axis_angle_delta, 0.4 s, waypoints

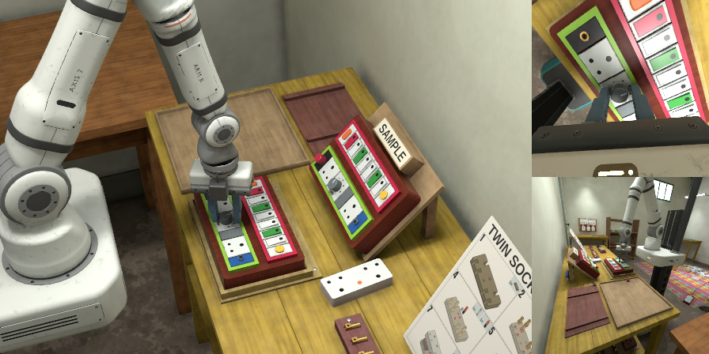R 386 64 69, 0 1 -100, 92 -40 0, 32. Base. Camera 177 -1162 1225, 18 74 -65, 96 -28 -6

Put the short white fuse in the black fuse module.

position: 0.3 0.8 2.4; rotation: -0.98 -0.21 0.02 0.7; gripper: 1.7
base: 0.0 0.0 0.0
